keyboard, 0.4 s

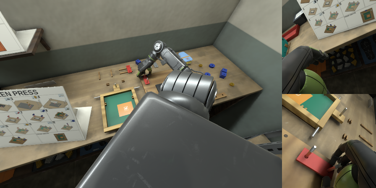R 24 561 501, 4 100 -5, -95 2 -31, 15, tips 18 25 107, 17 66 108, 7 45 63, -10 43 56, -22 42 51. L -454 413 -202, 1 100 0, 54 0 -84, 96, tips 15 12 123, 21 -106 124, 4 -106 125, -13 -107 122, -28 -104 102. Base. Head -57 57. Camera 1382, 0 84 54, 100 0 0

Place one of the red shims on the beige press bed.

R> a1 f5 x15
